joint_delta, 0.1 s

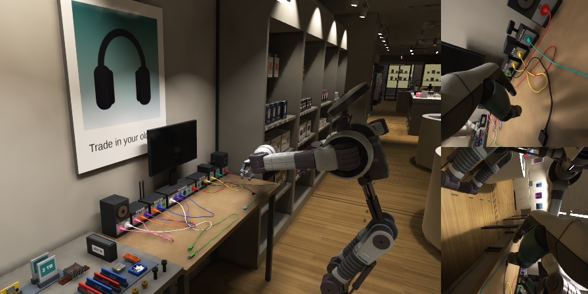R joints 98 104 -101 129 149 -47 -151, 418 -341 138, 61 44 -66, -50 86 11, 16, tips 21 33 153, 23 84 155, 9 54 92. L joints 98 -1 -92 79 28 -115 72, 744 -132 106, 2 58 -81, -97 -17 -15, 16, tips 21 -33 153, 23 -84 155, 8 -54 93. Torso joints 487. Base. Camera -138 1760 835, 49 -84 -24, -86 -50 1

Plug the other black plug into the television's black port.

R500500500500500500501501t500500500i500500500m500500500 L578486407493693493664499t500500500i500500500m500500500 B500500500
